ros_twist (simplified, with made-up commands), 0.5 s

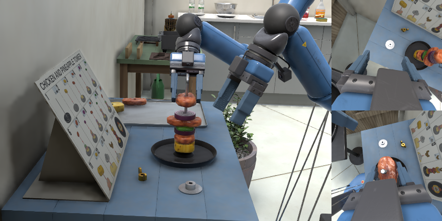R 560 121 175, 12 63 -77, 98 -18 0, 55. L 504 325 199, 46 5 -88, 10 -100 0, 94. Base. Camera 778 1197 474, -14 -94 -30, -99 14 3

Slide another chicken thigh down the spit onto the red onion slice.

right_twist: {linear: {x: -0.001, y: 0.002, z: -0.050}, angular: {x: 0.00, y: 0.00, z: 0.00}}
right_gripper: {position: 0.071}
left_twist: {linear: {x: 0.000, y: 0.000, z: 0.000}, angular: {x: 0.00, y: 0.00, z: 0.00}}
left_gripper: {position: 0.094}
cmd_vel: {linear: {x: 0.000, y: 0.000}, angular: {z: 0.000}}
